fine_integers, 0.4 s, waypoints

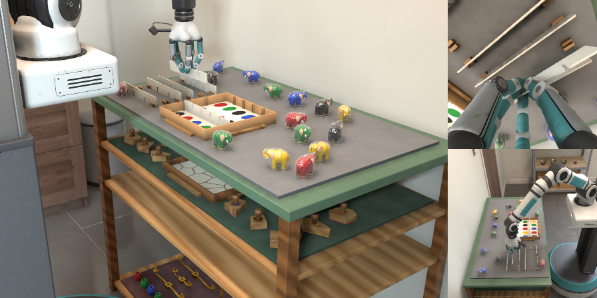R 585 329 87, 1 1 -100, 100 0 1, 12, tips 0 -10 147, 8 -2 149, 8 13 146, -9 13 146, -9 -2 149. Base. Camera -309 -1164 522, 53 76 -38, 82 -57 0
58536,32909,8676,-22191,-22219,-133,1168,0,-1011,14724,825,-175,14929,823,1326,14630,-851,1331,14633,-873,-189,14867,0,0,0

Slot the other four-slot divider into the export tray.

56660,23240,9676,-22263,-22268,30,0,0,-580,14449,3,53,14445,619,910,14390,-633,896,14415,-55,32,14404,-19,47,0
